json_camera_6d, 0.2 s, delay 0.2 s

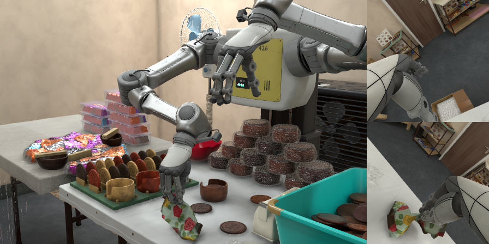R -15 211 1221, 0 98 22, -49 19 -85, 0, tips 17 44 135, 26 55 136, 7 54 137, -11 50 131. L 109 -58 915, 0 98 21, 70 -15 70, 104, tips 9 10 133, 25 -112 135, 6 -113 135, -11 -113 131. Base. Camera 560, 0 -98 -21
{"right": {"position": [-0.015, 0.211, 1.221], "rotation": [0.872, 0.107, -0.477, -0.489, 0.192, -0.851], "gripper": 0.000, "thumb": [0.017, 0.044, 0.135], "index": [0.026, 0.055, 0.136], "middle": [0.007, 0.054, 0.137], "ring": [-0.011, 0.050, 0.131]}, "left": {"position": [0.109, -0.058, 0.915], "rotation": [-0.713, -0.146, 0.686, 0.701, -0.153, 0.697], "gripper": 0.104, "thumb": [0.009, 0.010, 0.133], "index": [0.025, -0.112, 0.135], "middle": [0.006, -0.113, 0.135], "ring": [-0.011, -0.113, 0.131]}, "base": [0.000, 0.000, 0.000]}

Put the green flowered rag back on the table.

{"right": {"position": [-0.017, 0.268, 1.234], "rotation": [0.873, 0.101, -0.477, -0.487, 0.186, -0.853], "gripper": 0.000, "thumb": [0.019, 0.057, 0.130], "index": [0.023, 0.047, 0.133], "middle": [0.006, 0.050, 0.134], "ring": [-0.011, 0.053, 0.131]}, "left": {"position": [0.109, -0.059, 0.915], "rotation": [-0.713, -0.146, 0.686, 0.701, -0.153, 0.697], "gripper": 0.104, "thumb": [0.009, 0.010, 0.133], "index": [0.025, -0.112, 0.135], "middle": [0.006, -0.113, 0.135], "ring": [-0.011, -0.113, 0.131]}, "base": [0.000, 0.000, 0.000]}
